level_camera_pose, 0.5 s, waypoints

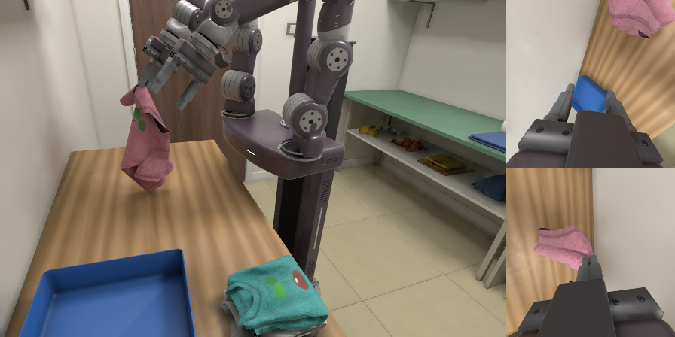R -294 191 862, -51 79 -35, -68 -62 -41, 3. L -186 181 704, -55 78 -29, 67 62 40, 60. Base. Camera 1326, 2 45 89, 100 -5 0
R426548465449579465432438459003 L453545426445578471567562540060 B500500500

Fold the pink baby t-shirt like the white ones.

R426548466449579465433438459003
